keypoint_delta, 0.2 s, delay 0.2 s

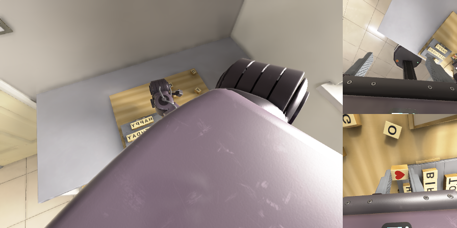R -50 679 362, -2 100 7, 29 8 -95, 33. L -500 217 103, 0 100 0, 64 0 77, 110. Base. Head -50 64. Camera 759, 0 90 44, 100 0 0

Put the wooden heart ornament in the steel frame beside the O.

R464501387497499493495499520 L500500500500500500500500500 B500500500 E501500
